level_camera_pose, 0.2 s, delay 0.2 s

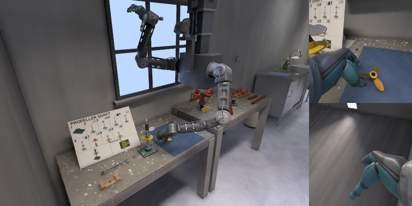R -95 -85 1048, -31 57 -76, -33 -81 -48, 96, tips 15 -12 123, 21 106 124, 4 106 125, -13 107 122. L 49 796 1189, 17 87 47, 94 1 -34, 32, tips 15 -15 124, 16 -79 125, 7 -43 74, -10 -41 66. Base. Camera 851, -1 37 93, 100 3 0
R476479512469557424467419452096t500500500i500500500m500500500r500500500 L512699547517587547594501466032t500500500i500500500m500500500r500500500 B500500500

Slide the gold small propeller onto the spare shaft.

L516703554519587546592501462023t500492499i500508499r500500499
